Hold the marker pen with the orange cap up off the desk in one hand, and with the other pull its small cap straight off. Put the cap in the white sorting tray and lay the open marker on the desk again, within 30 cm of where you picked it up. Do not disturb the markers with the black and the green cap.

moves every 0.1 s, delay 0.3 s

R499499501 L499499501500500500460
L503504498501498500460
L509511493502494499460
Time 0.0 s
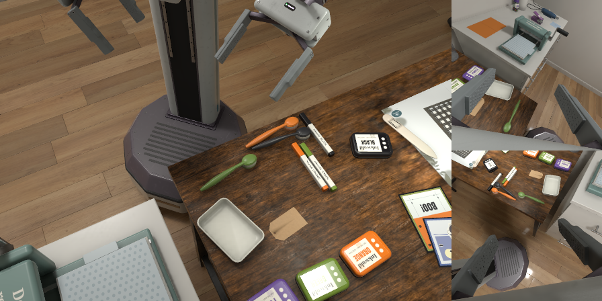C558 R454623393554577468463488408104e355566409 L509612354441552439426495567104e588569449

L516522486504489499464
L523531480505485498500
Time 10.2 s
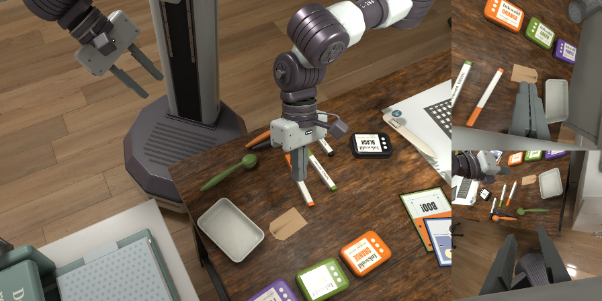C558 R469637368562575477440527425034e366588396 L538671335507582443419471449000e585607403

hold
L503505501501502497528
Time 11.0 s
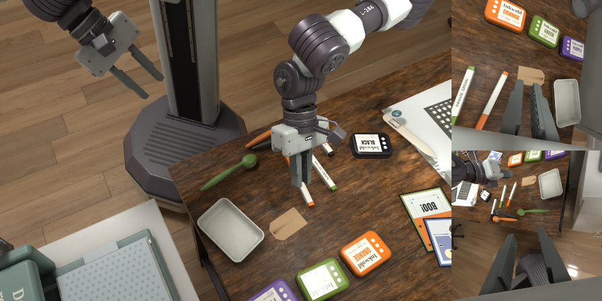C558 R469637369562575477440526424034e366588396 L543680336512582444411484458026e585606405

L512522502502507491500
L506518502501505495500
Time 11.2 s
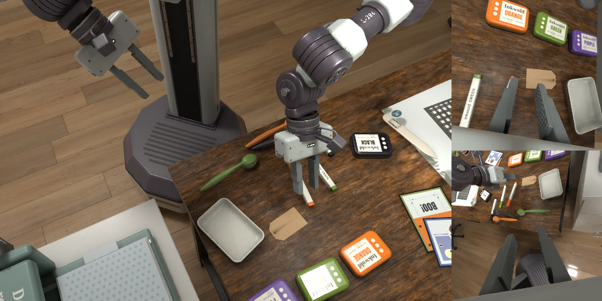C558 R469637369562575477440526424034e366588396 L546685336514582445408491463028e586607405

L502516502
L500514502
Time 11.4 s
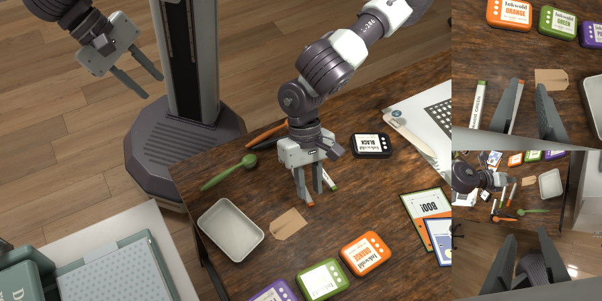C558 R469637369562575477440526424034e365588396 L549690336517582446405498468028e586608406

L499513502
L500509501
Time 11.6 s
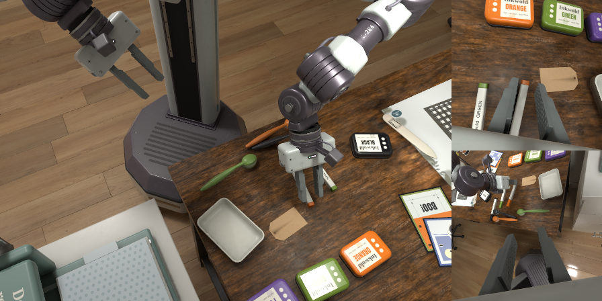C558 R469637369562575477440526424034e365588396 L550693336517582446405500470028e586609406

L499505501
L499501501
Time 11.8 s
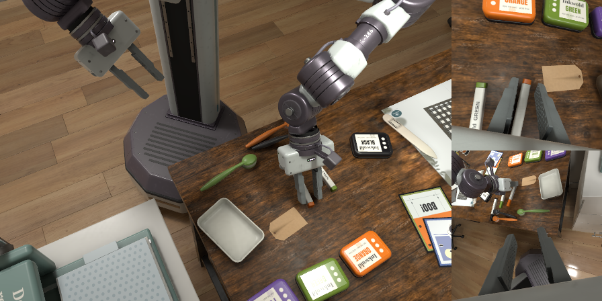C558 R469637369562575477440526424034e365588396 L549696336517582446405500470028e586610406

hold
hold
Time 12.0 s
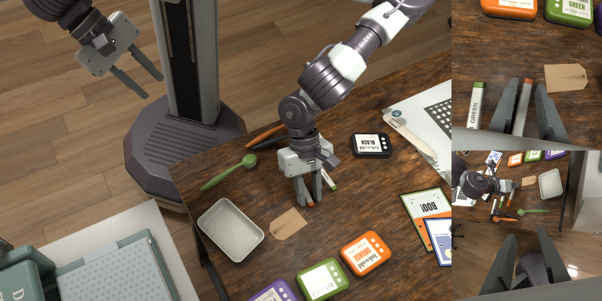C558 R469637369562575477440526424034e365588396 L550698336517582446405500470028e586611406

L499499501499500499472
hold
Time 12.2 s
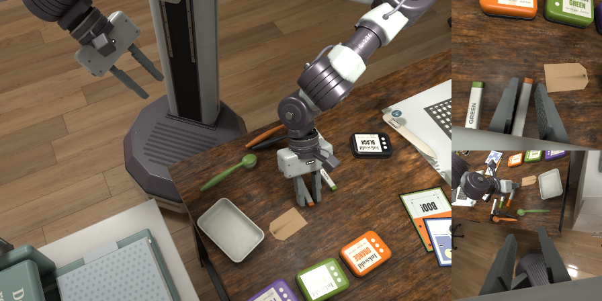C558 R469637369562575477440526424034e365588396 L549698336517582446405500470028e586611406

L499499501500500500500
hold
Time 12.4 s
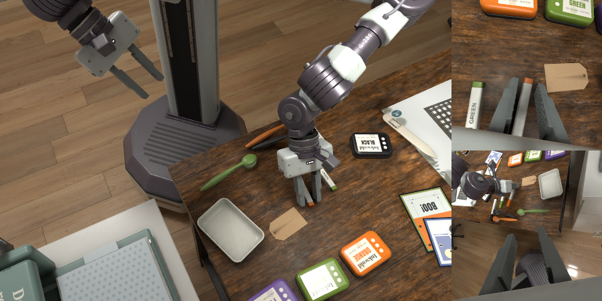C558 R469637369562575477440526424034e365588396 L549698336517582445405500470027e586611406

hold
hold
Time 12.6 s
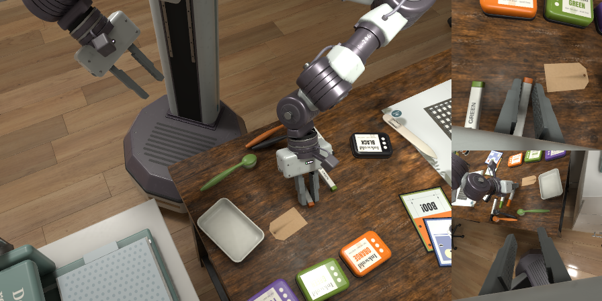C558 R469637369562575477440526424034e365588396 L549698336517582445405500470014e585611406

hold
hold
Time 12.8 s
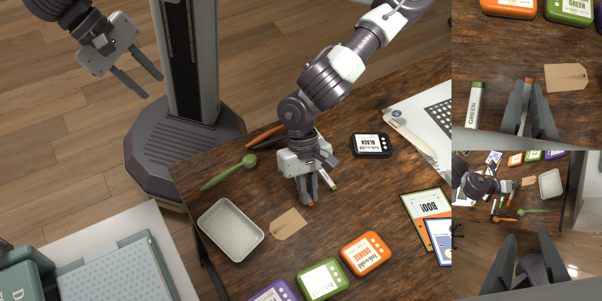C558 R469637369562575477440526424034e365588396 L549698336517582445405500470013e585611406

hold
hold
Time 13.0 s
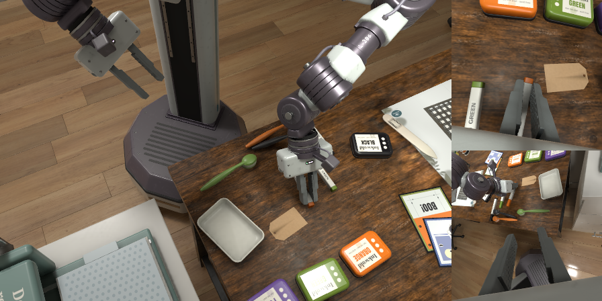C558 R469637369562575477440526424034e365588396 L549698336517582445405500470013e585611406

R501501499501501499500 L500488501
R503502496502502499500 L500475501
R505504493503503498500 L498459500500499501500
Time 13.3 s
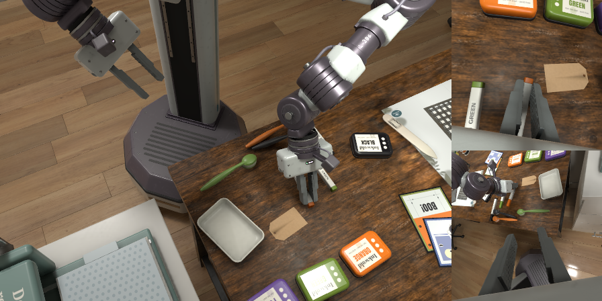C558 R469637369562575477440526424034e365588396 L549698336517582445405500470013e585611406

R507506490504504497500 L495451499499498502500
R509508487506505496500 L488451496498496506500
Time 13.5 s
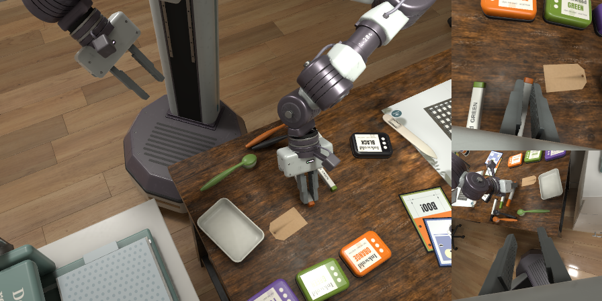C558 R470638368562575477439528426034e366589396 L549694336517582445405500470013e586609406

R510508485507505496500 L482457493498494511500
R511509484507506496500 L476471491497492515500
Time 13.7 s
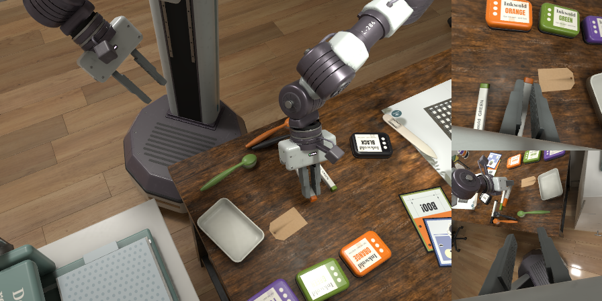C558 R471639366563574477438531428034e367591395 L548684336516582445405498469013e586605406

R511509483506506495500 L473484489496491516500
R511509483506507495500 L471493489496491516500e495514491
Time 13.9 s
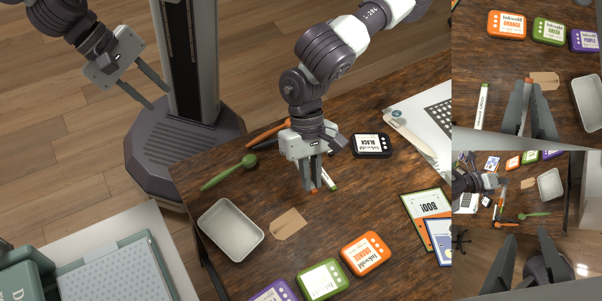C558 R473641363564573479436536432034e369593394 L545675334513582444407491465013e586605405

R511509483507506495500 L471495488496491517500
R511509484507506496500 L472495489496491517500
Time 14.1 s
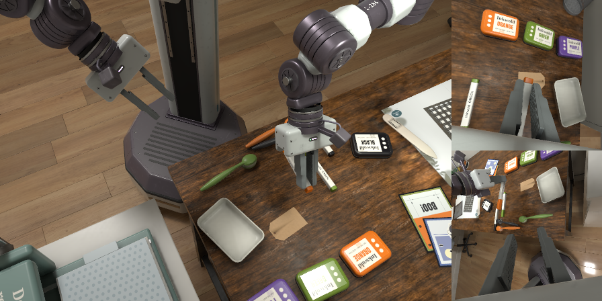C558 R476643359566572480435541436034e371596393 L540672332507582443411480460013e585607404

R511509484506506495500 L472495489496491517500
R511509483506507495500 L472495489496491516500
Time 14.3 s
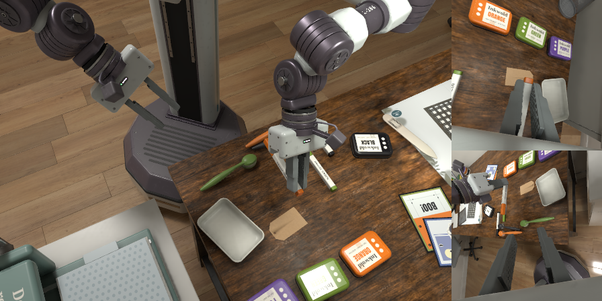C558 R478645355567571480434547442034e373599392 L534671330502581441416469455013e584609402

R511509483507507495500 L471495489496491516500
R511508483507506496500 L471495489496491517500
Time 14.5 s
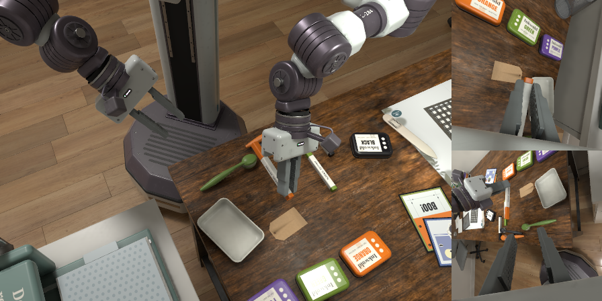C558 R481647352569570481433551447034e376601391 L529670327496579439424458451013e583611401

R511508484506506496500 L472494488495491517500
R509507487505505496500 L474494489495491516500
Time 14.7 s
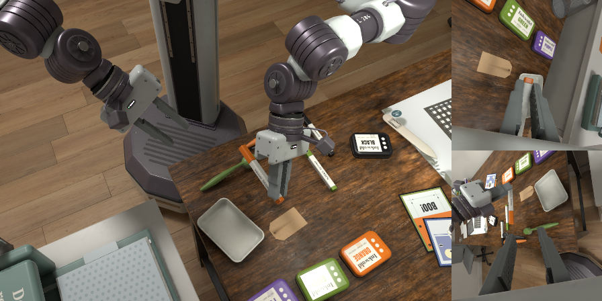C558 R484649347571568481432557454034e379604390 L522670324490576436435447446013e581614399

R507506490504504497500 L474494490496492515500
R505504492503503498500 L478495492497493513500
